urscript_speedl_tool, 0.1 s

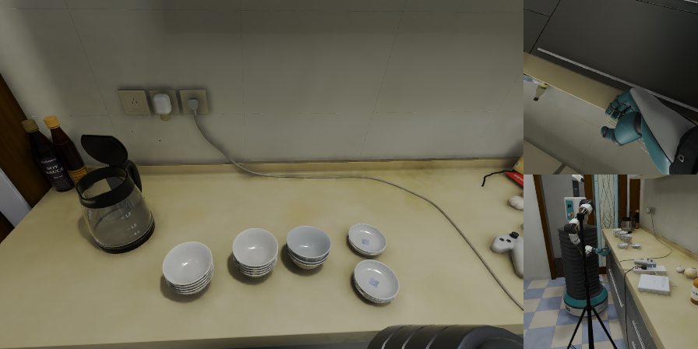R 329 618 191, 41 -56 72, 6 80 60, 22, tips 15 28 125, 21 65 125, 4 65 125, -12 66 121, -28 68 109. Base. Head -38 37. Camera 1488, 1 61 79, 100 -1 0

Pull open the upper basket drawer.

speedl(in_tool([0.011, 0.134, -0.058, -0.36, -0.59, 0.03]), a=5)
rq_move(195)
set_thumb([0.000, 0.000, 0.000])
set_index([0.000, 0.000, 0.000])
set_middle([0.000, 0.000, 0.000])
set_ring([0.000, 0.000, 0.000])
set_little([0.000, 0.000, 0.000])
set_base([0.000, 0.000, 0.00])
set_head([0.00, 0.00])
